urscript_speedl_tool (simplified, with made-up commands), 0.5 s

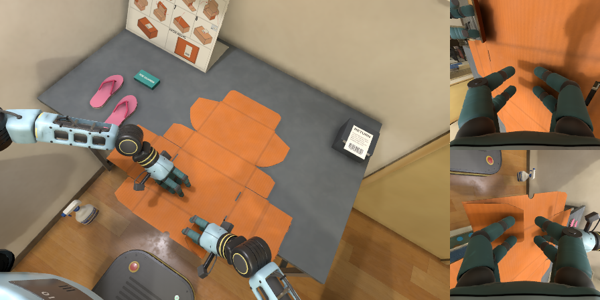R -8 746 103, -57 75 34, -64 -67 38, 30, tips 19 -23 132, 19 23 131, -19 23 131, -19 -22 131. L -64 775 239, 57 74 -34, -64 67 38, 28, tips 19 21 131, 19 -23 131, -19 -23 131, -19 21 131. Base. Camera 1564, 9 90 44, 99 -11 0

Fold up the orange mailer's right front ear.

right: speedl(in_tool([-0.004, 0.057, -0.066, 0.00, 0.00, 0.00]), a=5)
right: rq_move(186)
right: set_thumb([0.000, -0.001, -0.002])
right: set_index([0.000, 0.000, 0.000])
right: set_middle([0.000, 0.000, 0.000])
right: set_ring([0.000, 0.000, 0.000])
left: speedl(in_tool([0.000, 0.001, 0.000, 0.00, 0.00, 0.00]), a=5)
left: rq_move(177)
left: set_thumb([0.000, 0.003, 0.000])
left: set_index([0.000, 0.000, 0.000])
left: set_middle([0.000, 0.000, 0.000])
left: set_ring([0.000, 0.005, 0.002])
set_base([0.000, 0.000, 0.000])
